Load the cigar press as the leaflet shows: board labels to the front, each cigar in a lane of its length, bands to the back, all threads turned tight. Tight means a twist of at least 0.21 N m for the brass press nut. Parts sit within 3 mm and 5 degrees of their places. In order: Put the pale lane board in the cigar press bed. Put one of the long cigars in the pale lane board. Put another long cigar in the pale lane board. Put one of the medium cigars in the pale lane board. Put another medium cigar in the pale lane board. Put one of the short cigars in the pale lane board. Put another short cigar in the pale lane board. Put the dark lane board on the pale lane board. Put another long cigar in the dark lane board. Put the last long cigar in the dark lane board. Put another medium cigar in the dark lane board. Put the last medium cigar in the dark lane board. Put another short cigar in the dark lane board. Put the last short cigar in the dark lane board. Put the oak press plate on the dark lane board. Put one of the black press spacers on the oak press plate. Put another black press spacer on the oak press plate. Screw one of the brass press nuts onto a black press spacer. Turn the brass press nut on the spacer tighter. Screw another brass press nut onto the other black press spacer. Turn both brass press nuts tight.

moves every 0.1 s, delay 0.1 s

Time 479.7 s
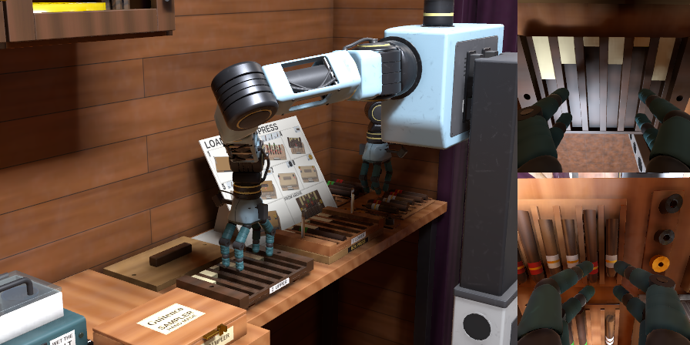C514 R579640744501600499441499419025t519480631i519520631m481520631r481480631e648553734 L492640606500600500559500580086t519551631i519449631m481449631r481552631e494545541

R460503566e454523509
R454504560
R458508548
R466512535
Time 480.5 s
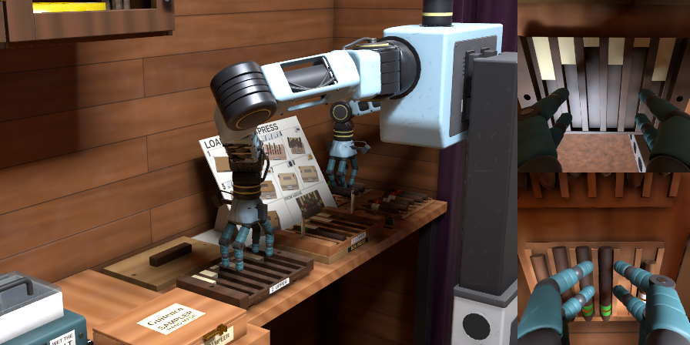C514 R560645770500600500441500419025t519480631i519520631m481520631r481480631e623564736 L492640606500600500559500580086t519551631i519449631m481449631r481552631e494545541

hold
hold
hold
hold
R500499498
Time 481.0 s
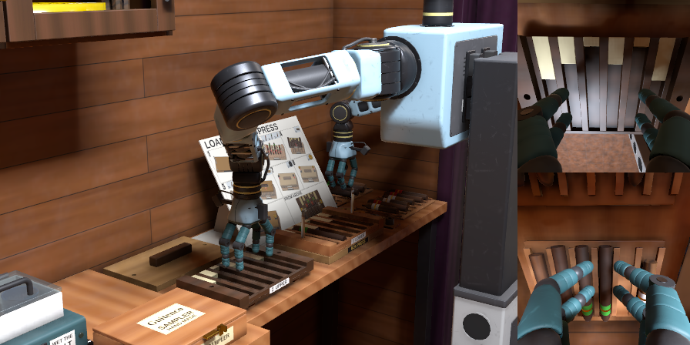C514 R560645770500600500441500419025t519480631i519520631m481520631r481480631e623564736 L492640606500600500559500580086t519551631i519449631m481449631r481552631e494545541

R499499498
hold
hold
hold
hold
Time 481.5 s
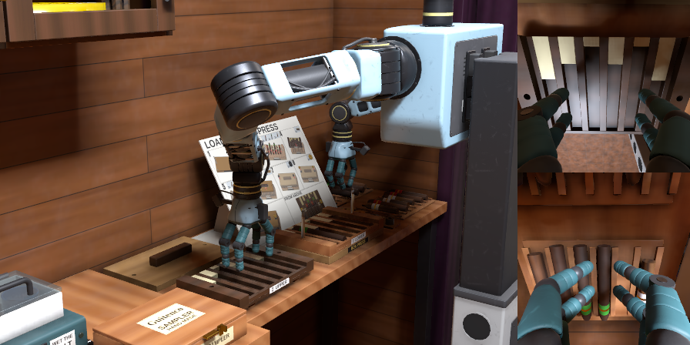C514 R559645770500600500441500419025t519480631i519520631m481520631r481480631e623565736 L492640606500600500559500580086t519551631i519449631m481449631r481552631e494545541

R501504499497501497500t500505500i500496500m500496500r500504500
R501509499495501494500
R501513499495501494500t500502500i500499500m500499500r500501500
R502514498t500502499i500496499m500496499r500505499
R507509495t500501500i500501500m500501500r500501500
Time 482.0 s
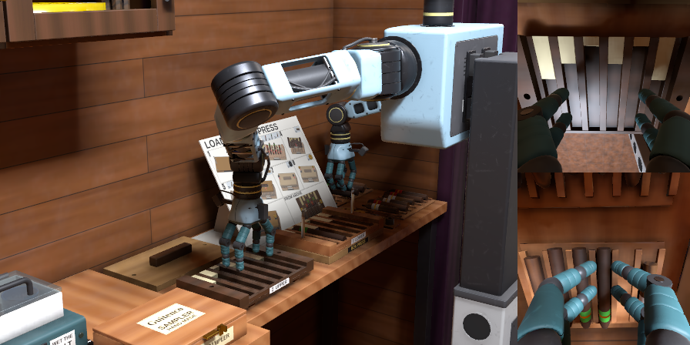C514 R559648770505600496440500420018t519483631i519517631m481517631r481483631e617567734 L492640606500600500559500580086t519551631i519449631m481449631r481552631e494545541

R514505489t500503499i500497499m500496499r500504499
R523501483
R529500479
R530500477i500498500
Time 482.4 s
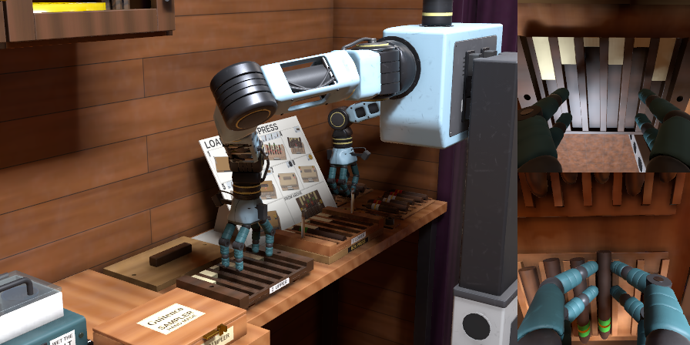C514 R564650766506600496440500420013t519486630i519515630m481516630r481485630e625566735 L492640606500600500559500580086t519551631i519449631m481449631r481552631e494545541

R527500479
R518500485
R511500492
hold
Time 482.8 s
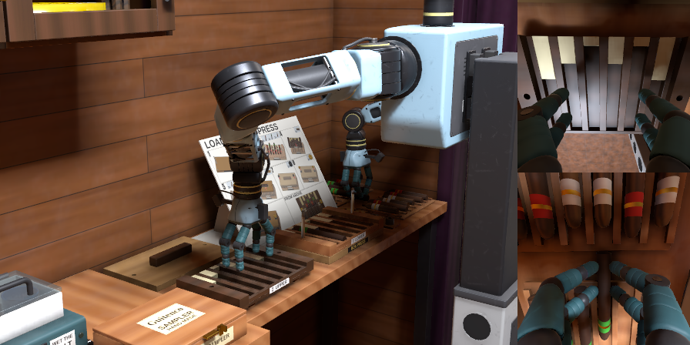C514 R572650761506600496440500420012t519486630i519514630m481516630r481485630e633564735 L492640606500600500559500580086t519551631i519449631m481449631r481552631e494545541

hold
R501500499
hold
Rt500500501i500501500m500498500r500501500
Rt500497501i500503500m500501500r500499500
Rt500494501i500506501m500504501r500495501
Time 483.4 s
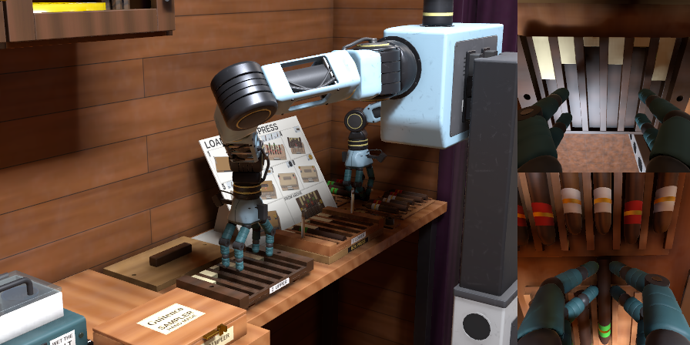C514 R572650760506600495440500420013t519485631i519515630m481516630r481485631e633563735 L492640606500600500559500580086t519551631i519449631m481449631r481552631e494545541

Rt500493501i500506501m500505501r500494501
Rm500505500
Rt500498500m500503500
Rr500499500
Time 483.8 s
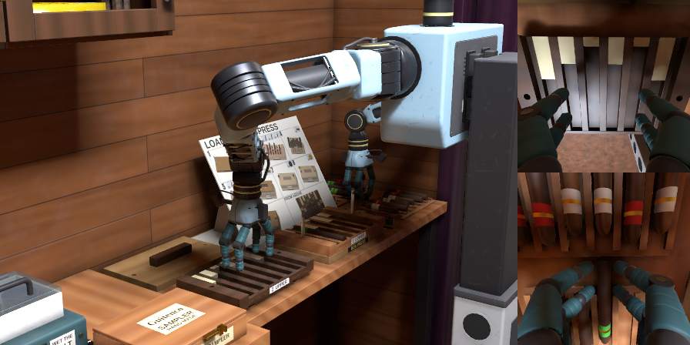C514 R572650760506600495440500420025t519479631i519521631m481521631r481479631e633564735 L492640606500600500559500580086t519551631i519449631m481449631r481552631e494545541

hold
R501500499501500502500
R502502498504500506500
R502503498505500507500
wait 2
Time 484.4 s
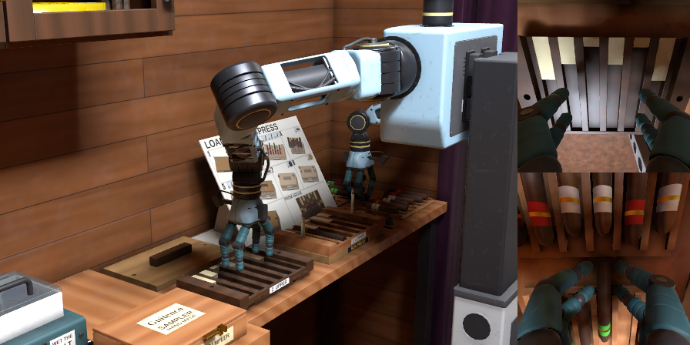C514 R572651760501600499440500420026t519479631i519521631m481521631r481479631e636563735 L492640606500600500559500580086t519551631i519449631m481449631r481552631e494545541

hold
hold
Rt500505500i500495500m500495500r500506500
hold
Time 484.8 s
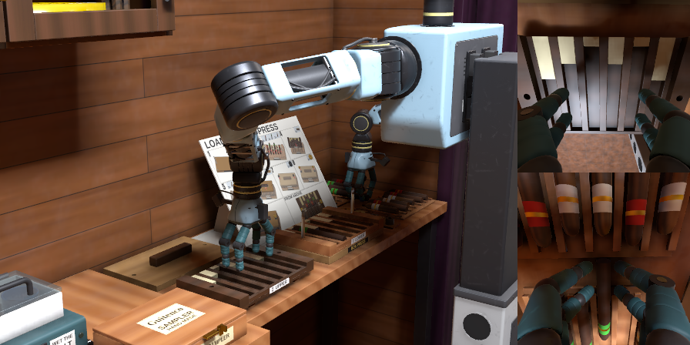C514 R572651760500600500440500420025t519479631i519521631m481521631r481479631e637562735 L492640606500600500559500580086t519551631i519449631m481449631r481552631e494545541

Rt500505500i500495500m500495500
R501500499t500502499i500497499m500497499r500504499
Rt500505498i500492497m500493497r500508497
Rt500505498m500492497r500509497
R502493498r500508497
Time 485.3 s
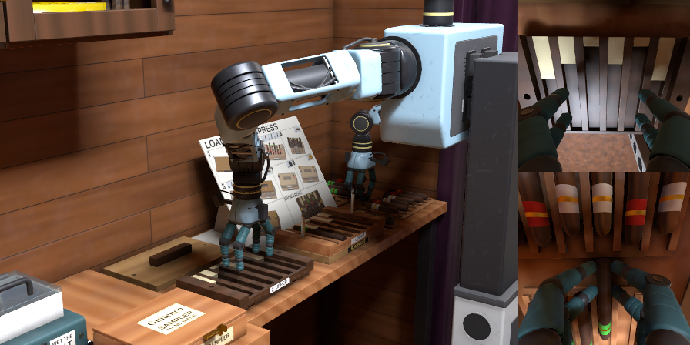C514 R573652760500600500440500420015t519484631i519516631m481516630r481485631e637563735 L492640606500600500559500580086t519551631i519449631m481449631r481552631e494545541

R504482496
R511472488
R521468474
R532469460
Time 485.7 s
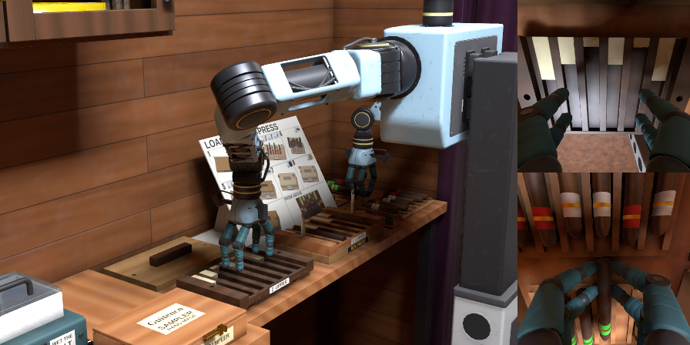C514 R574646758500600500440500420015t519484631i519516630m481516630r481485631e642558735 L492640606500600500559500580086t519551631i519449631m481449631r481552631e494545541

R538472450
R536475444500499499500
R528477439
R514477436
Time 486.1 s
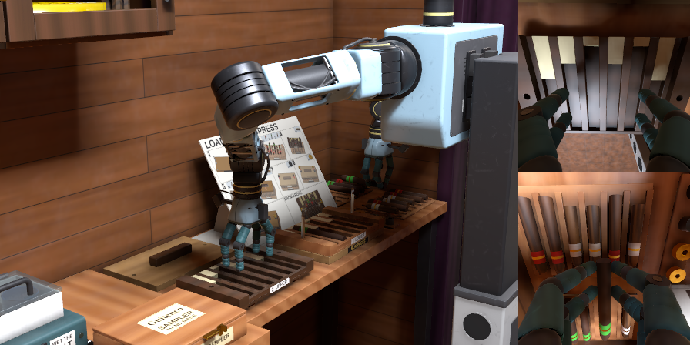C514 R586637743499600502440501420015t519484631i519516630m481516630r481485631e655546732 L492640606500600500559500580086t519551631i519449631m481449631r481552631e494545541

R498478436
R479479440
R462479449
R452480454498500500500e459536514
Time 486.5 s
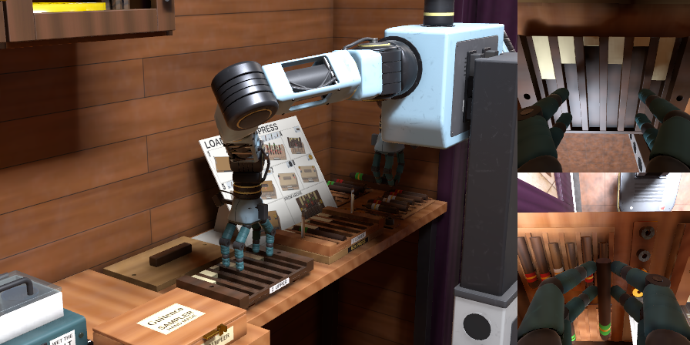C514 R584629723500600501441501420015t519484631i519516630m481516630r481485631e653547732 L492640606500600500559500580086t519551631i519449631m481449631r481552631e494545541

R449481455
R452484451
R458488445
R465493439
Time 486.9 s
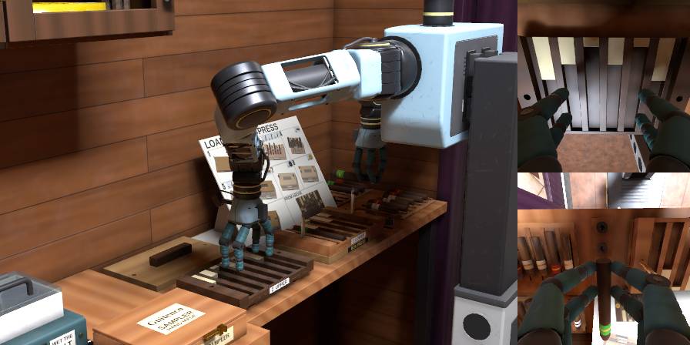C514 R568624707500600500441500420015t519484631i519516630m481516630r481485631e636560735 L492640606500600500559500580086t519551631i519449631m481449631r481552631e494545541

R472497435
R480505434
R487513435499500500500
R490525442498500499500
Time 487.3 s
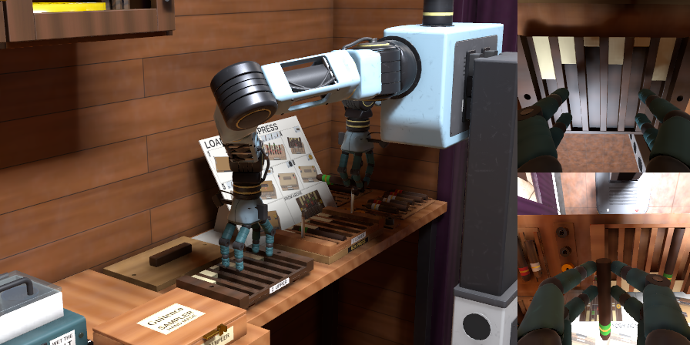C514 R559623686500600500441501420015t519484631i519516630m481516630r481485631e618573731 L492640606500600500559500580086t519551631i519449631m481449631r481552631e494545541

R487536453497500498500
R486542466497500498500e474523480
R489540479
R494530489
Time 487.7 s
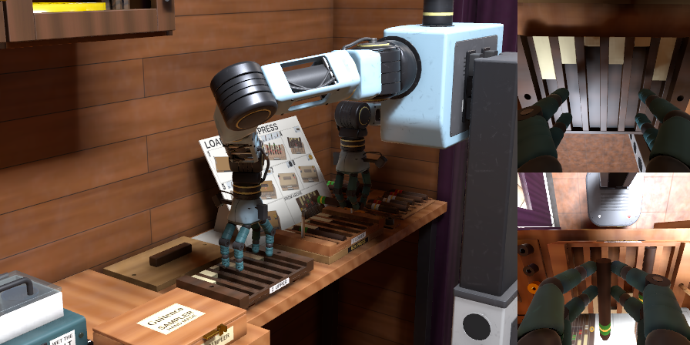C514 R555635671503600498440500420015t519484631i519516630m481516630r481485631e608582724 L492640605500600500559500580086t519551631i519449631m481449631r481552631e494545541

R498517496
hold
hold
hold
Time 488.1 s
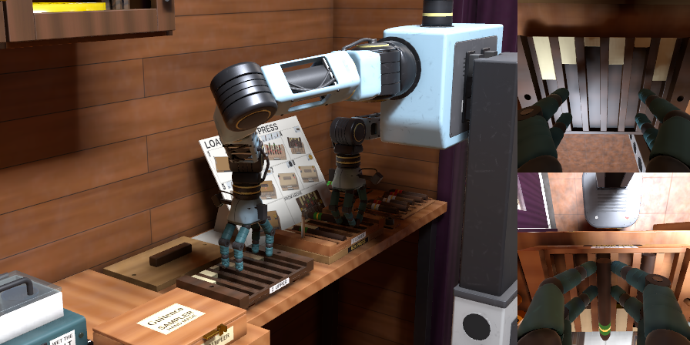C514 R553641669503600497441500420015t519484631i519516630m481516630r481485631e608583723 L492640606500600500559500580086t519551631i519449631m481449631r481552631e494545541

hold
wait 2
R502500501
hold
hold
